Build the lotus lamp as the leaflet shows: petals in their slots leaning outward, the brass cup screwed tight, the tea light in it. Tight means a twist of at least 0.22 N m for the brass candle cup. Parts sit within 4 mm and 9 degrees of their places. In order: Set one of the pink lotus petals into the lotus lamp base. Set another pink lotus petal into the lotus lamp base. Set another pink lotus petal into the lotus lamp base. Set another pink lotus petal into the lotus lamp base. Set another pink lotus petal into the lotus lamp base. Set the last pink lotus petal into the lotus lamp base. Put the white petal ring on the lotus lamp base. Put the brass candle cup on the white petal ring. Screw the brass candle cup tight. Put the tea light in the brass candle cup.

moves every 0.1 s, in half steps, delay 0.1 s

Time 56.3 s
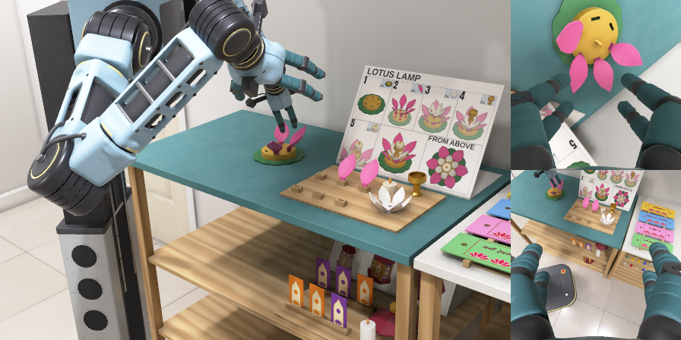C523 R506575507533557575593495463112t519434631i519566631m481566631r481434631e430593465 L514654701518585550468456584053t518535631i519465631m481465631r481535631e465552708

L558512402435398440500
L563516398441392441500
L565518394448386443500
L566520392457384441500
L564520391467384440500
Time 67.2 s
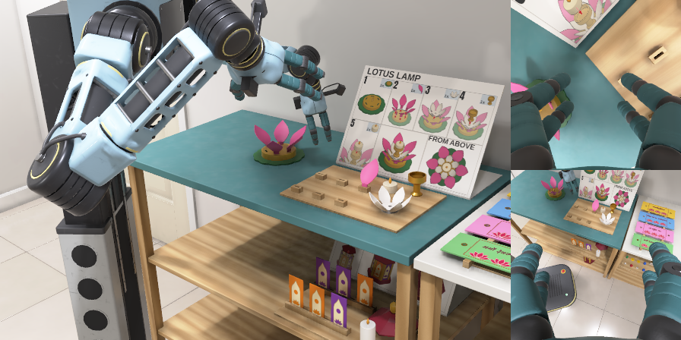C523 R506575507533557575593495463112t519434631i519566631m481566631r481434631e430593465 L538657674523594526502526403053t519535631i519465631m481465631r481535631e459597698

L578524356552578493500
L578526363562572501500
L578528374563564506500
L571530400556552507500
L555530435540536507500
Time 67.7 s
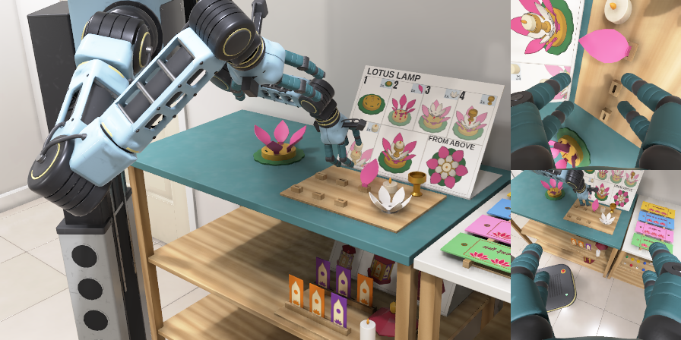C523 R506575507533557575593495463112t519434631i519566631m481566631r481434631e430593465 L554663647540581543459558429053t519535631i519465631m481465631r481535631e476610680

L538526466526522503500
hold
L508508498504506500500
hold
hold
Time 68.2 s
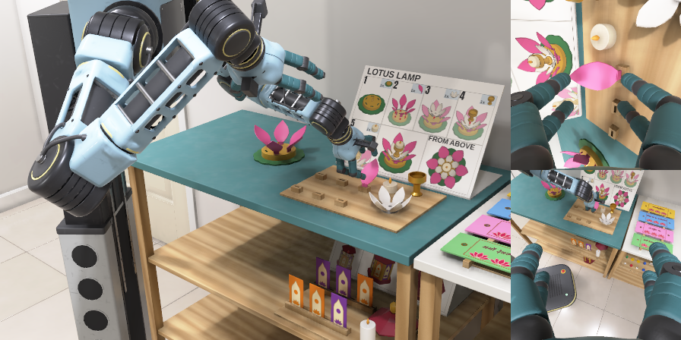C523 R506575507533557575593495463112t519434631i519566631m481566631r481434631e430593465 L561667641544575549449566445053t519535631i519465631m481465631r481535631e484613669

hold
L503508506
L508518514
L517532523
L523540529
L521540528
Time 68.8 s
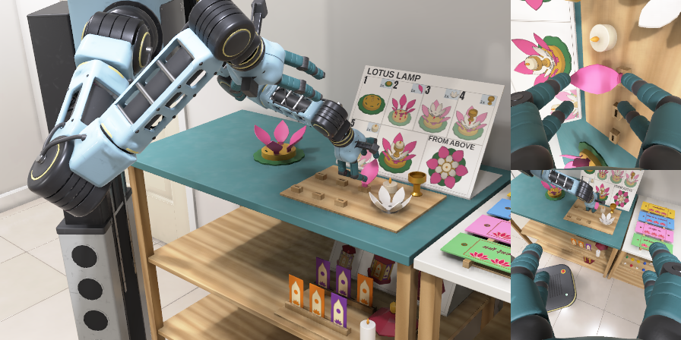C523 R506575507533557576593495463112t519434631i519566631m481566631r481434631e430593465 L562669643544575549449566445053t519535631i519465631m481465631r481535631e484613668

L518532522
L512522516
L506514510
L503508506
hold
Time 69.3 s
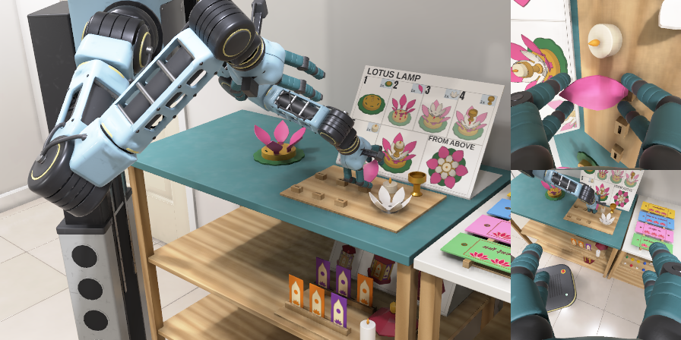C523 R506575507533557575593495463112t519434631i519566631m481566631r481434631e430593465 L566676647544575549449566445053t519535631i519465631m481465631r481534631e485613667

L500502504r500502500
hold
Lt500495500i500505500m500505500r500496500
Lr500495500
Lt500495500i500505500m500505500
Lt500499500i500502500m500502500r500498500
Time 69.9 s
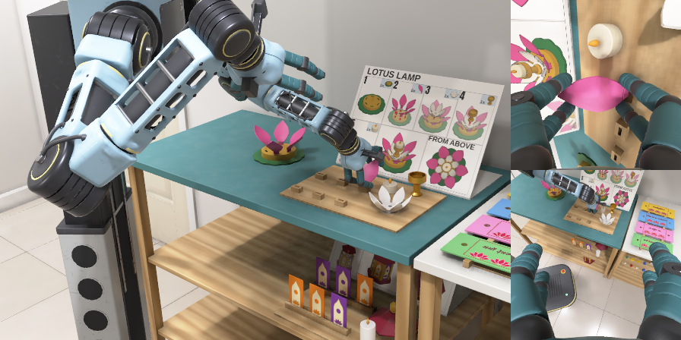C523 R506575507533557576593495463112t519434631i519566631m481566631r481434631e430593465 L566676647544575549449566445048t519532631i519467631m481468631r481532631e485613667

Lt500497499i500505499m500505499r500495499
hold
Lt500497500m500504500
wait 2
Le496506495
L500498500e478522478
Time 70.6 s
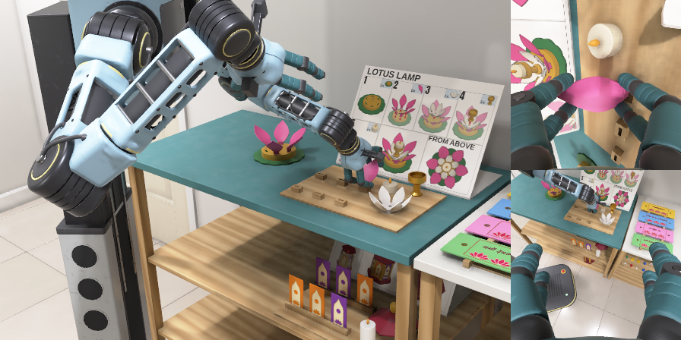C523 R506575507533557576593495463112t519434631i519566631m481566631r481434631e430593465 L566676647544575549449566445046t519531631i519469631m481469631r481531631e485613667

Le461538459
Le449546444
Le446546433
L498500503501500498500e447540424
Le450534414
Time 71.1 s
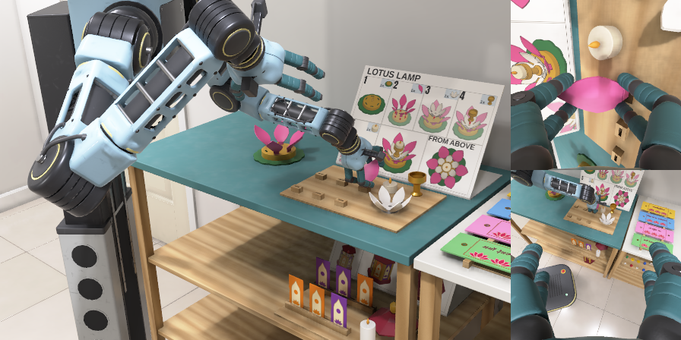C523 R506575507533557575593495464112t519434631i519566631m481566631r481434631e430593465 L567676647544576548449565444046t519531631i519469631m481469631r481531631e478620659

L496498502e456526415
L495484504e468518438
L492466507499496497500
L480450519491488495500
L463442537483478490500
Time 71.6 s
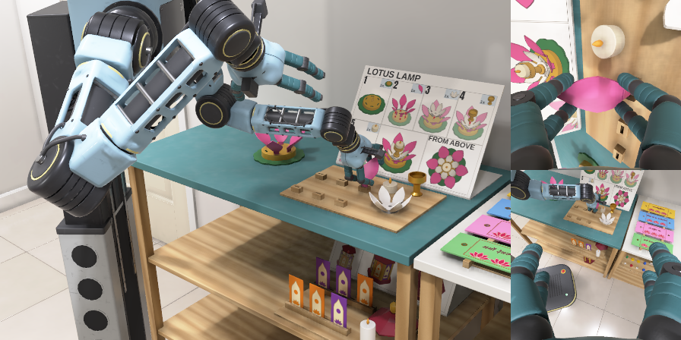C523 R506575507533557576593495464112t519434631i519566631m481566631r481434631e430593465 L566674647544576548449566444046t519531631i519469631m481470631r481531631e470625646

L441446556471464486500
L423456574460452482500
L406464589451440481500
L394472601446430481500
L386476608445422483500
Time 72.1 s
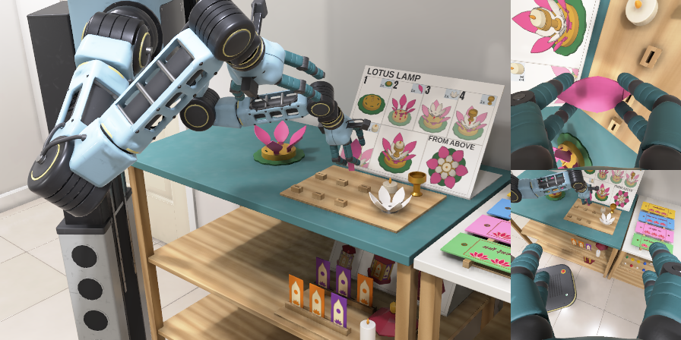C523 R506575507533557576593495464112t519434631i519566631m481566631r481434631e430593465 L555664658541582541472554421046t519531631i519469631m481470631r481531631e457627648

L384480611445416487500
L383482613444410493500e463498476
L385486609444404501500e495500481
L390488605447400511500e527502490
L398492598451398521500e554502503
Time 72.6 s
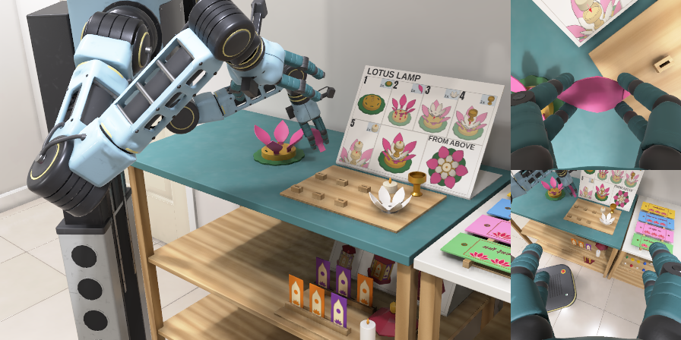C523 R506575507533557576593495464112t519434631i519566631m481566631r481434631e430593465 L532660680527593526528519406046t519531631i519469631m481470631r481531631e446627644

L407496587457398531500e573500521
L418498580464398539500e584496534
L428498578474400545500e640482497
L434502568481404554500e680462476
L441508551486410561500e681446481
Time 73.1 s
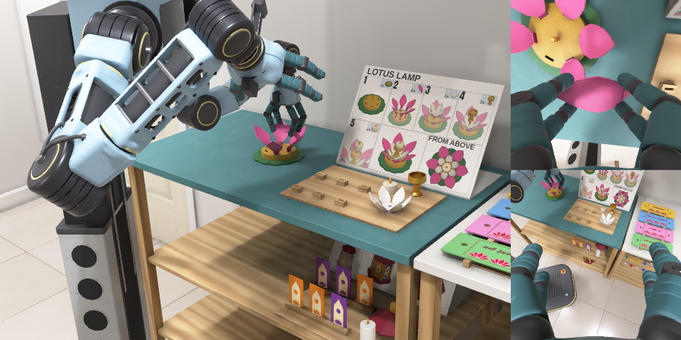C523 R506575507533557575593495463112t519434631i519566631m481566631r481434631e430593465 L513659699496600507582508443046t519531631i519469631m481470631r481531631e460627646

L447512541491414568500e652436513
L448514542499418571500e623432542
L450518547507424573500e599430565
L454528545512432571500e575432579
L461538540514446563500e549436588
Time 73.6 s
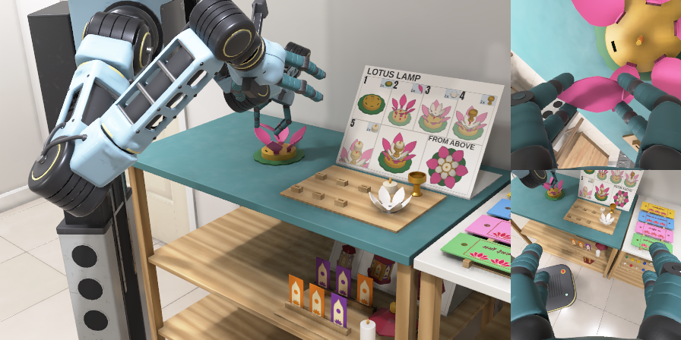C523 R506575507533557576593495463112t519434631i519566631m481566631r481434631e430593465 L500662709454588486589546498046t519531631i519469631m481469631r481531631e490615649

L478542527512466544500e528452571
L492540514e512470548
L500528504505494507500
hold
hold
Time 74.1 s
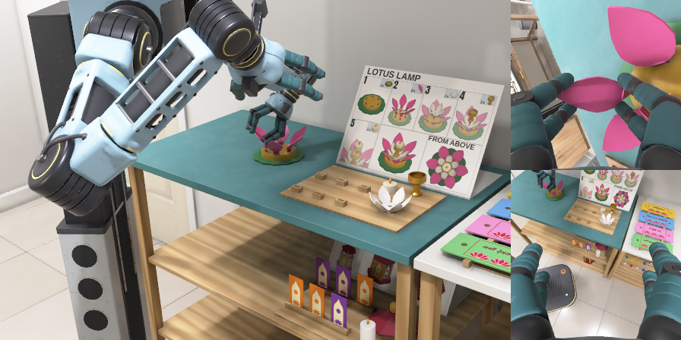C523 R506575508533557575593495463112t519434631i519566631m481566631r481434631e430593465 L494670715435572477569569522046t519531631i519469631m481469631r481531631e496606663

hold
hold
hold
L498504499503500499500
L498508499504500498500
L498512499
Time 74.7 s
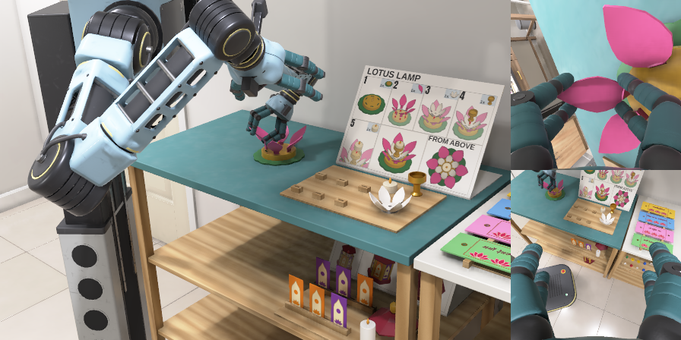C523 R506575507533557575593495463112t519434631i519566631m481566631r481434631e430593465 L495671715435573478569568523046t519531631i519469631m481469631r481531631e497606663

L498514499
L500516500
L499516502
L497514501
L497514501
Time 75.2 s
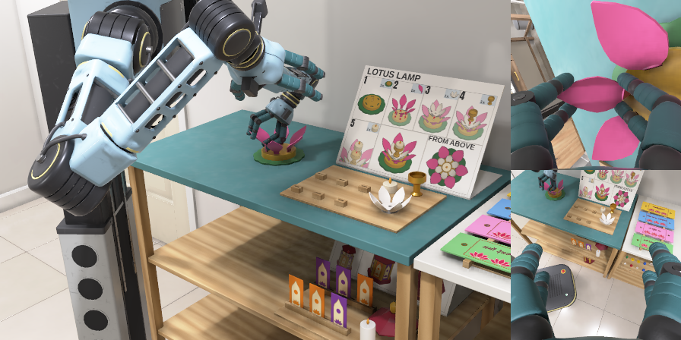C523 R506575507533557575593495464112t519434631i519566631m481566631r481434631e430593465 L495674714436574479570568524046t519531631i519469631m481469631r481531631e496607663

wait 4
L498500499i500503500r501496500
Lt500499500i500501500m500501500r500499500
Lt500501500i500499500m500499500r500501500
Lt500503500i500497500m500497500r500503500
Lt500504500i500497500m500496500r500503500
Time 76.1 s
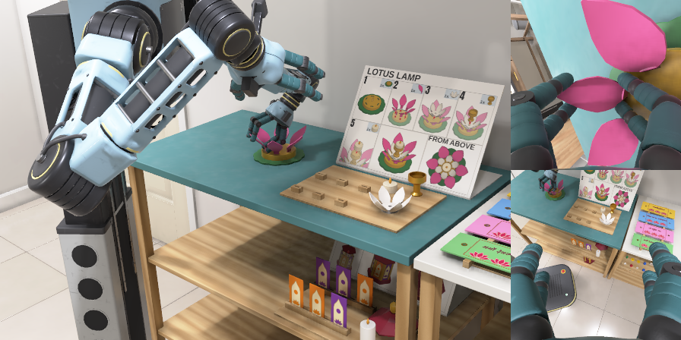C523 R506575507533557575593495463112t519434631i519566631m481566631r481434631e430593465 L495675714436574479570568524047t519531631i519468631m481469631r481532631e495607664

Lm500497500
Li500499500r500502500
hold
Lt500502500
hold
L501498503
L509488505t500503500r500502500
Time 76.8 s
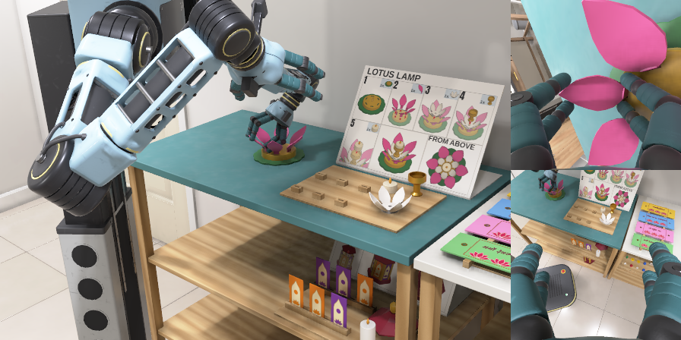C523 R506575507533557575593495463112t519434631i519566631m481566631r481434631e430593465 L495675714436574479570568524052t519534631i519465631m481466631r481534631e495607664

L518476508
L534458513501500498500t500501500r500501500
L548442516503500495500t500499500
L552436518510502483500
L547438518516502468500
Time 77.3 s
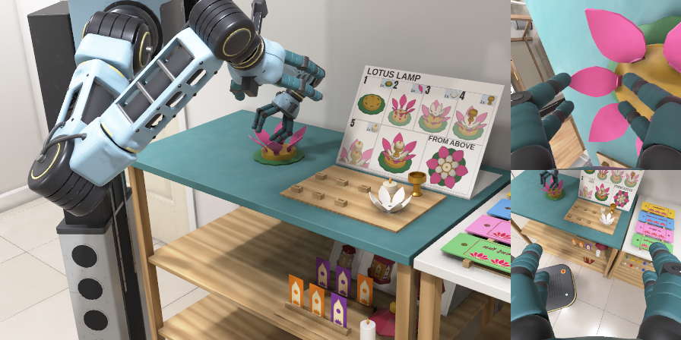C523 R506575507533557575593495463112t519434631i519566631m481566631r481434631e430593465 L501668717437575480571566525054t519536631i519465631m481466631r481535631e498604666

L529454510526504450500
L512472502534504436500t499500500
L498486499541506429500
L493488496541506429500
L511474497537504438500
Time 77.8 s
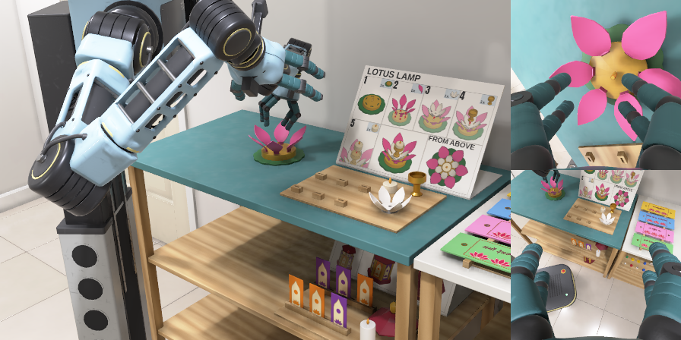C523 R506575507533557575593495464112t519434631i519566631m481566631r481434631e430593465 L507662718472596498591528532054t518535631i519465631m481465631r481535631e502605649

L534456496529504452500
L545454498520502470500
L542460499
L529476498
hold
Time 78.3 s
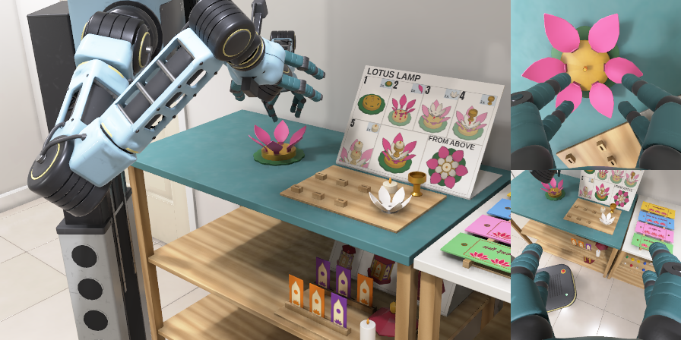C523 R506575507533557575593495464112t519434631i519566631m481566631r481434631e430593465 L515654718498599515595497532054t518535631i519465631m481465631r481535631e502605635

hold
hold
hold
hold
B503498496
B513492483
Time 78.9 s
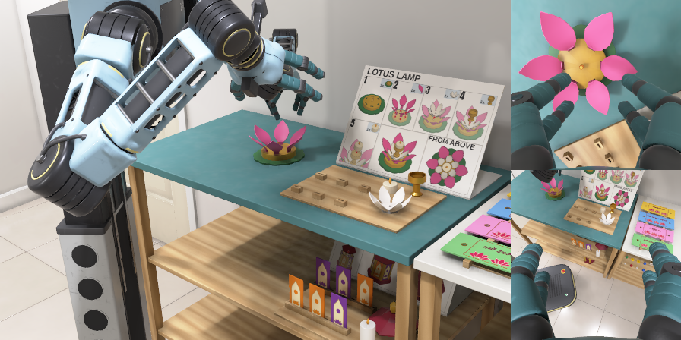C523 R506575507533557575593495463112t519434631i519566631m481566631r481434631e430593465 L516654718499599515595497532054t518535631i519465631m481465631r481535631e503604635

B525485467
B531480458
B529481460
B520488474
hold
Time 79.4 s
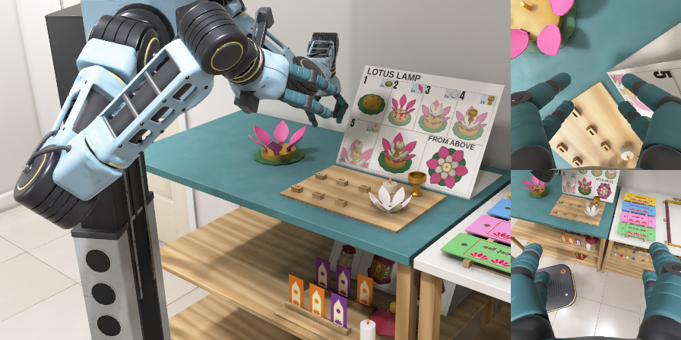C523 R510576486542557571588496452112t519434631i519566631m481566631r481434631e427593456 L545654694500599515598497520054t518535631i519465631m481465631r481535631e519604617

L484500516
hold
hold
hold
hold
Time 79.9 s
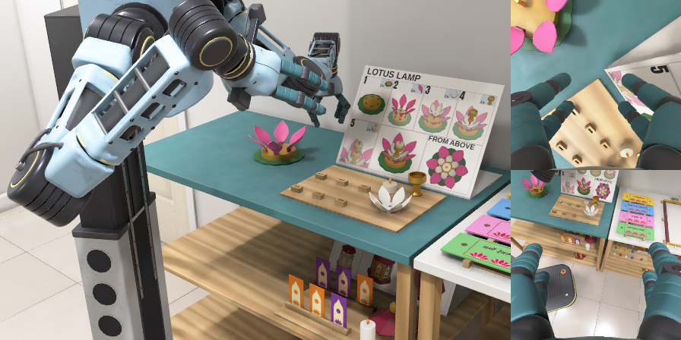C523 R507575488543557570587494452112t519434631i519566631m481566631r481434631e427593456 L544654696501599514598497519054t518535631i519465631m481465631r481535631e521604614

hold
hold
hold
hold
hold
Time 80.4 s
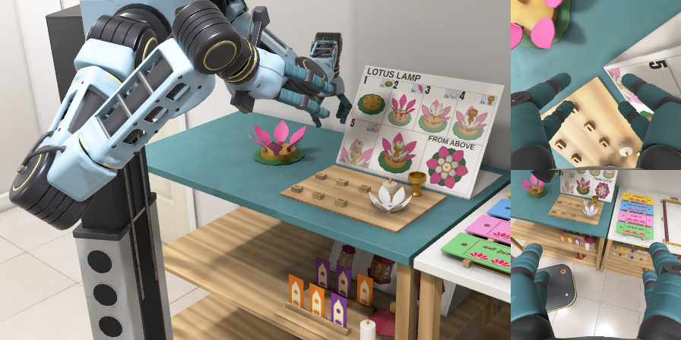C523 R508575487542557571587495452112t519434631i519566631m481566631r481434631e427593455 L545653695501599515598497519054t518535631i519465631m481465631r481535631e522604614

hold
hold
hold
Le479524509
Le456546521
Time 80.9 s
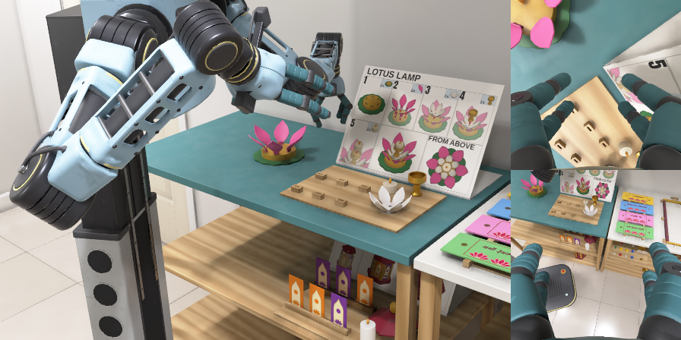C523 R508575487542557571587495452112t519434631i519566631m481566631r481434631e427593455 L545653694501599515598497519054t518535631i519465631m481465631r481535631e522604614

Le437564533
Le428566542
Le423562550
L499502493t500511500i500489500m500489500r500510500e432548542
L507504476498502499500t500522500i500477500m500477500r500522500e453530517
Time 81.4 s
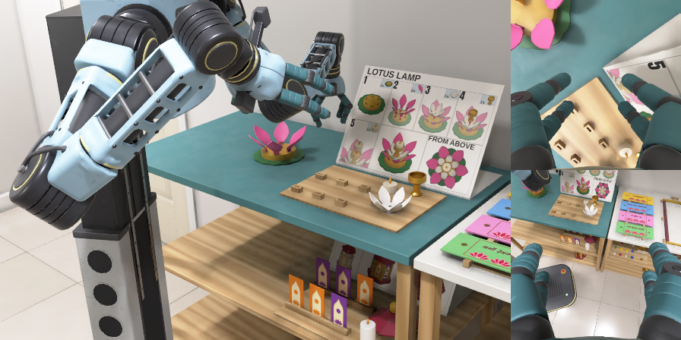C523 R508575487542557571587495452112t519434631i519566631m481566631r481434631e427593455 L545653695500599515598497519054t518536631i519465631m481465631r481536631e510615621

L514506455498504499500
L523508431498508499500
L532508412498516499500
L535508402499526497500e477502443
L536510396498540496500r500501500e464508450
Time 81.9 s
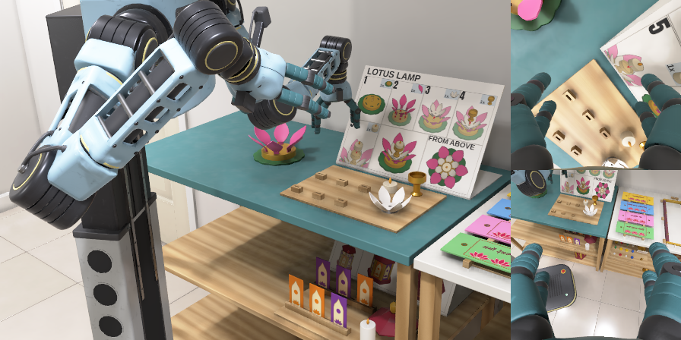C523 R508575487542557571587495452112t519434631i519566631m481566631r481434631e427593455 L549655683501599515599497514097t518557631i519443631m481443631r481557631e503619618

L538510388498560496500e447514463
L539510387499582495500e428528493
L539512387501606494500e419532514
L535512394504622493500e421528522
L530512402508630493500e433522524
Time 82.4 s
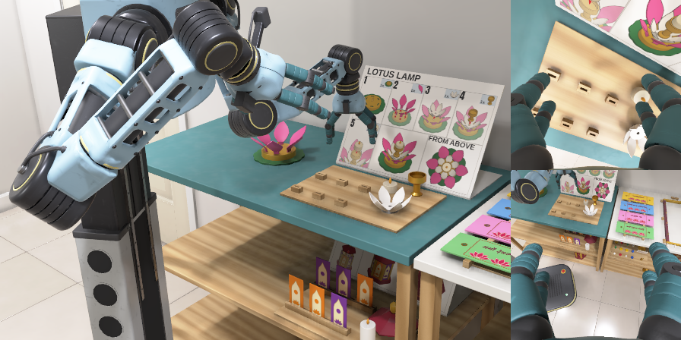C523 R508575487542557571587495452112t519434631i519566631m481566631r481434631e427593455 L558656660511599513593495463098t518557631i519443631m481443631r481557631e492623612

L528510410512634495500e445516531
L528510415515636497500e459514539
L529510417517638503500e475510548
L529510417518638508500e494506554
L530510418518636513500e516502557
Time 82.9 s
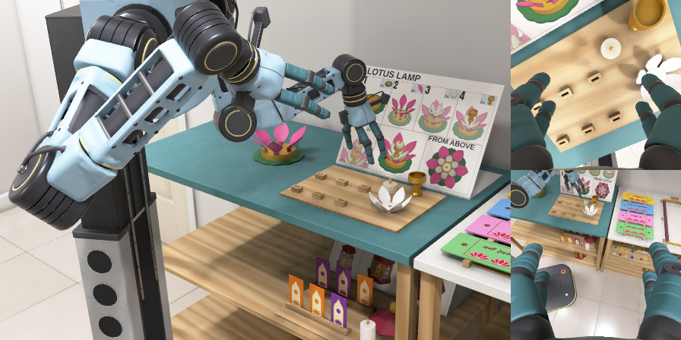C523 R508575487542557571587495452112t519434631i519566631m481566631r481434631e427593455 L564658641521597507524502403098t518557631i519443631m481443631r481557631e482626619

L529510420518636517500e535496557
L531510421515636522500e553490553
L530510423511634525500
L530514427508630526500
L528522431504624525500
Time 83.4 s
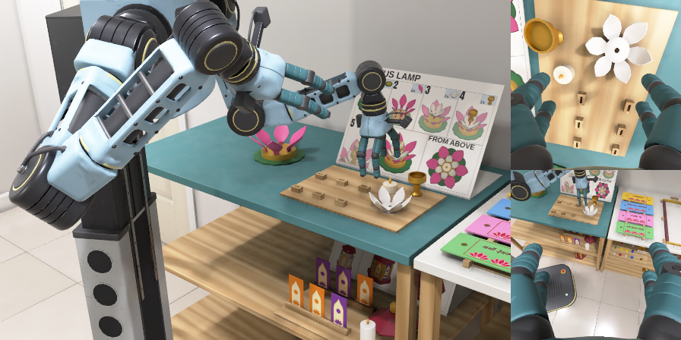C523 R508575487542557571587495452112t519434631i519566631m481566631r481434631e427593455 L570661624512599503435510425098t518557631i519443631m481443631r481557631e489625629

L523530444500604521500
L516534461498576515500
L510530478498548508500
L505520491
L501510498
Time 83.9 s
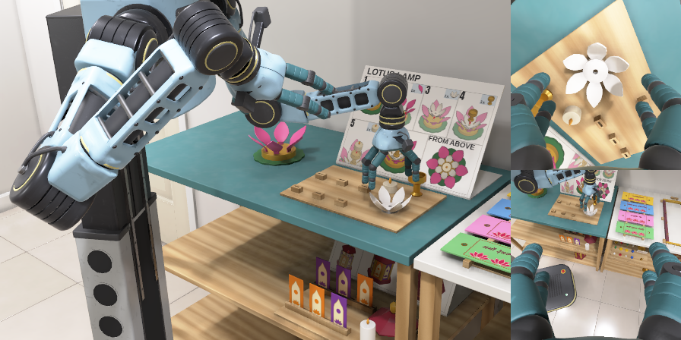C523 R508575487542557571587495452112t519434631i519566631m481566631r481434631e427593455 L574667614500600501403500475098t518557631i519443631m481443631r481557631e500621632

hold
hold
hold
L498518503
L499536506
L496548507
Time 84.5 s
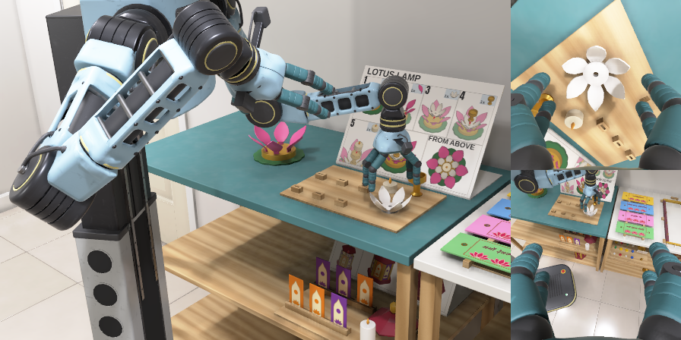C523 R508575487542557571587495452112t519434631i519566631m481566631r481434631e427593455 L574668614500600500403500477098t518557631i519443631m481443631r481557631e500621632

L497550505
L497538505
L498524503
L499512502
L499506502
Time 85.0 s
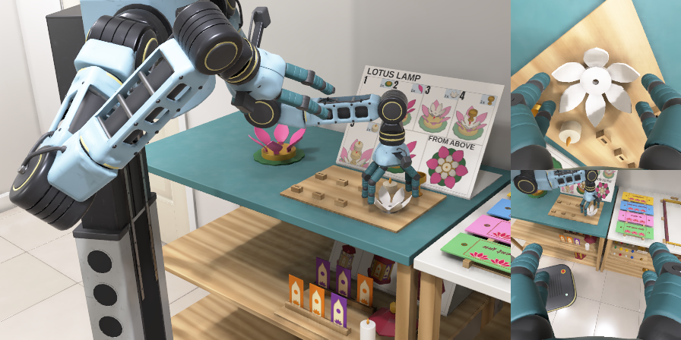C523 R508575487542557571587495452112t519434631i519566631m481566631r481434631e427593455 L574677614500600500403500477098t518557631i519443631m481443631r481557631e499621632

hold
hold
Lt500495500i500506500m500505500r500494500
hold
Lt500495500i500506500
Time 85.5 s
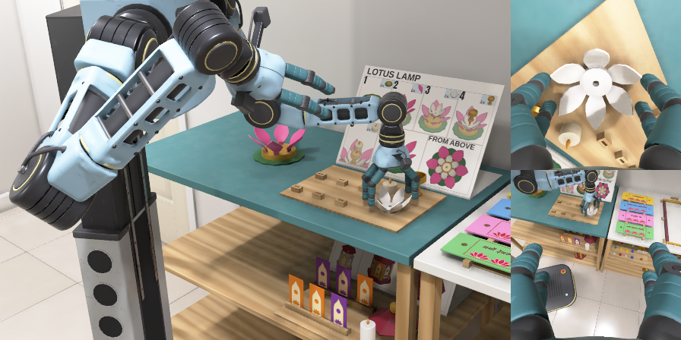C523 R508575487542557571587495452112t519434631i519566631m481566631r481434631e427593455 L574678614500600500403500477093t518555631i519445631m481445631r481555631e499621632

Lt500495500i500505500m500504500r500495500
Lt500498501i500503501m500502501r500497501
Lt500495501i500509501m500507501r500491501
Lt500493501i500513501m500511501r500489501
hold
Li500512501
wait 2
L497482501
L495464504
L486446520501500498500
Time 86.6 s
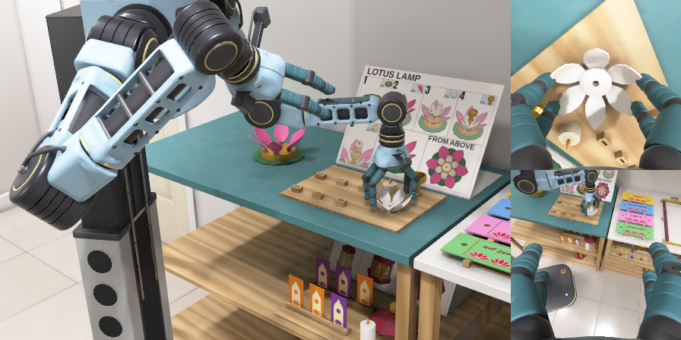C523 R508575487542557571587495452112t519434631i519566631m481566631r481434631e427593455 L574677614500600500403500477086t518551631i519449631m481449631r481551631e499621632

L475436541503500495500
L458438566505500491500
L442446586507498488500
L427454608509498484500
L419458622510496483500
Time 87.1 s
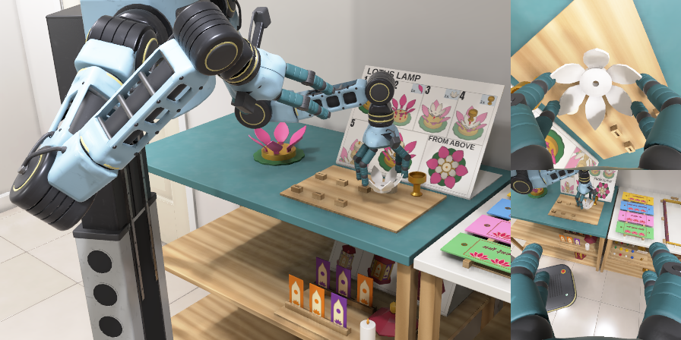C523 R508575487542557571587495452112t519434631i519566631m481566631r481434631e427593455 L569666623505600502403505477086t518551631i519449631m481449631r481551631e492623639

L414462631512496484500
L412464634511496485500
L411468636510496487500
L410470638508496491500
L412472639
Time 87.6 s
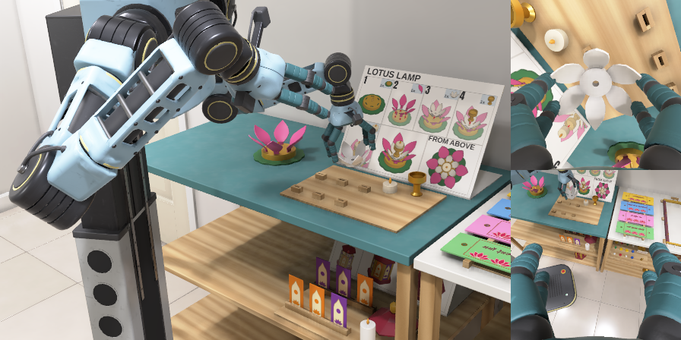C523 R508575487542557571587495452112t519434631i519566631m481566631r481434631e427593455 L552658649517598508405518475086t518551631i519449631m481449631r481551631e469622653

L411474640504498498500
L411478640502496501500
L411482640500496504500
L411484640497496510500
L411486640492496514500
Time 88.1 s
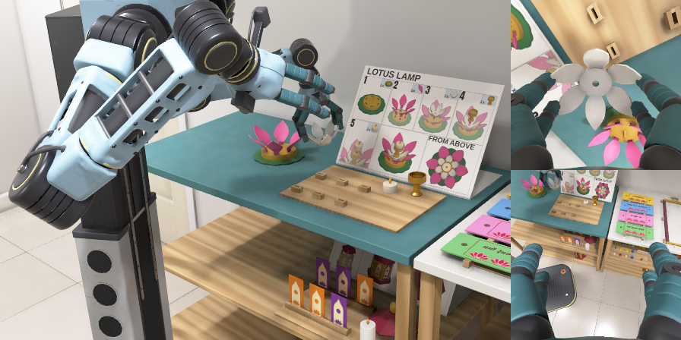C523 R508575487542557571587495452112t519434631i519566631m481566631r481434631e427593455 L535653677518598510406520473086t518551631i519449631m481449631r481551631e451616659

L413492641491496516500
L414498640490496517500
L418512633492496518500
L424526622492496518500
L437548598494496515500
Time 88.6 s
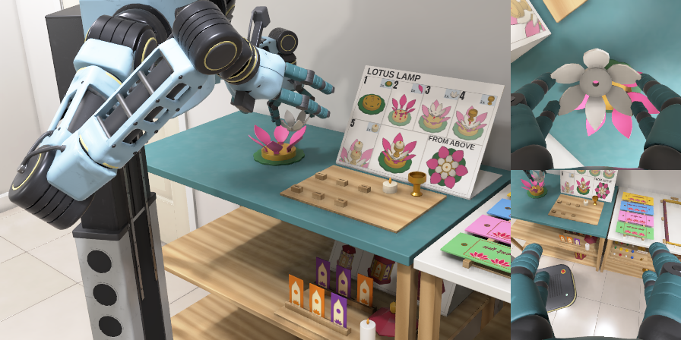C523 R508575487542557571587495452112t519434631i519566631m481566631r481434631e427593455 L518653705508600504405508470086t518551631i519449631m481449631r481551631e447609667

L453566574496496511500
L470568545
L485558522
L494538506
L497520501
